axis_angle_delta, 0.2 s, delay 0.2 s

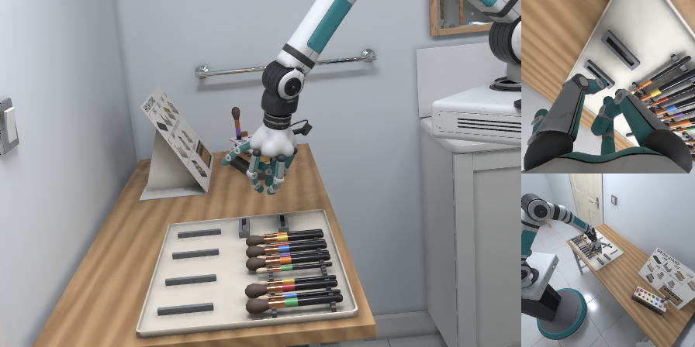R 458 429 119, 31 0 -95, -50 85 -17, 22, tips 0 -16 147, -20 7 94, 12 16 147, -12 17 147, -110 -36 130. Base. Camera -679 1520 571, 70 -66 -26, -70 -71 -10

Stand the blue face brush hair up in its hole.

position: -8.7 7.1 -2.6; rotation: -0.19 0.80 0.57 16.1; thumb: 0.0 0.0 0.0; index: 0.0 0.0 0.0; middle: 0.0 0.0 0.1; ring: 0.0 0.0 0.0; little: -0.1 -0.1 -0.1
base: 0.0 0.0 0.0
